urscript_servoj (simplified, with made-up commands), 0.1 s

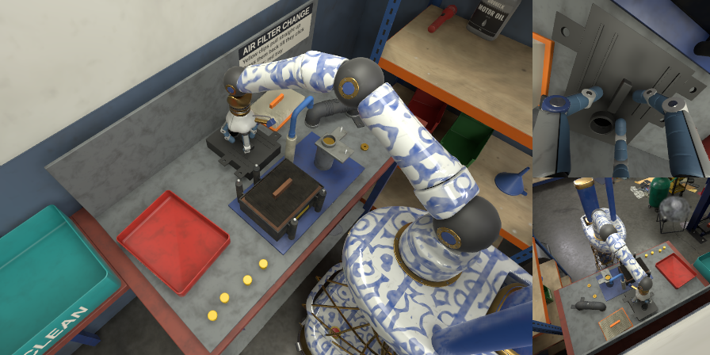R joints 9 62 24 63 -25 60 -75, 662 23 893, 0 -2 -100, 0 100 -2, 52, tips 0 -38 147, 23 14 146, -32 17 145. Torso joints 589. Base. Camera 160 459 1725, 36 -39 -85, -73 -69 1
servoj([0.1608, 1.0810, 0.4136, 1.0923, -0.4405, 1.0481, -1.3023])
rq_move(162)
set_thumb([0.000, -0.038, 0.147])
set_index([0.023, 0.014, 0.146])
set_middle([-0.032, 0.017, 0.145])
set_torso([0.589])
set_base([0.000, 0.000, 0.0000])

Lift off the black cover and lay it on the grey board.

servoj([0.1562, 1.0407, 0.4094, 1.0891, -0.4167, 1.0880, -1.2519])
rq_move(179)
set_thumb([0.000, -0.029, 0.147])
set_index([0.023, 0.013, 0.146])
set_middle([-0.026, 0.014, 0.146])
set_base([0.000, 0.000, 0.0003])
